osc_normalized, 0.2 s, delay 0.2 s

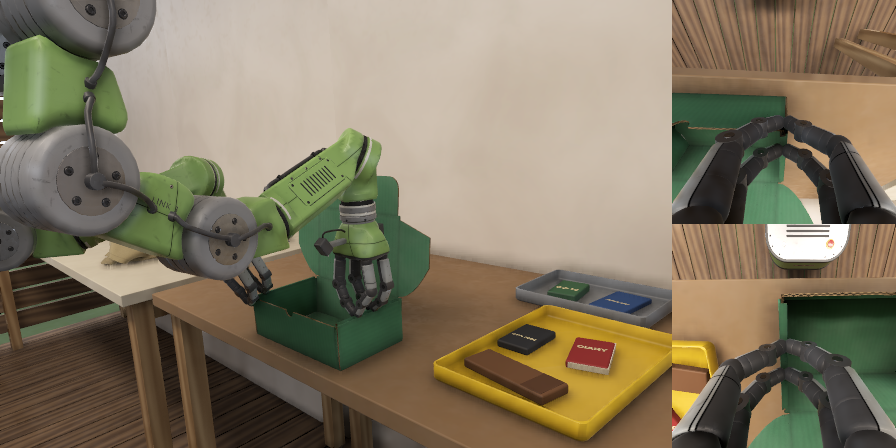R 489 -126 92, 1 0 -100, -3 100 0, 0, tips 19 -3 145, 18 7 146, -18 6 147, -18 -5 146. L 418 107 85, 38 2 -92, -4 100 0, 0, tips 18 6 146, 18 -7 146, -18 -8 146, -18 5 145. Base. Camera -90 -747 406, 64 75 -20, 75 -66 -7

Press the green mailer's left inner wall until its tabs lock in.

[-0.002, 0.000, 0.001, 0.000, 0.000, 0.000, 1.00, 0.000, 0.013, -0.013, 0.000, -0.013, -0.019, 0.000, -0.013, -0.018, 0.000, 0.012, -0.019, -0.005, 0.001, -0.040, 0.000, 0.000, 0.000, 1.00, 0.000, 0.000, 0.000, 0.000, 0.000, 0.000, 0.000, 0.000, 0.000, 0.000, 0.000, 0.000, 0.000, 0.000, 0.000]
